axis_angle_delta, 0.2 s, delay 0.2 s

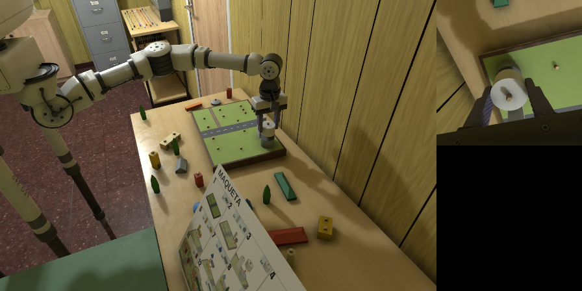R 906 -2 113, 0 0 -100, -99 -11 0, 49. Base. Camera 646 -781 686, 8 78 -62, 98 -16 -8

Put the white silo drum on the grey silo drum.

position: 0.0 0.1 -0.8; gripper: 3.9
base: 0.0 0.0 0.0
